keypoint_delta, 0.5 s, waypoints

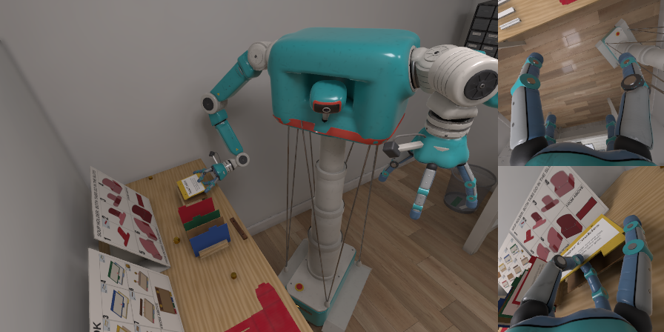R -303 774 967, -88 15 -45, 14 99 5, 0, tips 0 -4 122, 78 0 121, 0 5 122, -79 0 120. L 291 379 396, 0 100 0, -80 0 59, 126, tips 0 73 123, 73 0 123, 0 -73 123, -73 0 123. Base. Camera 851, -6 59 80, 99 11 0

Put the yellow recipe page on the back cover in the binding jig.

R500505500500497501500497501t500524480i498500501m500466466r502500501 L500500500 B500500500
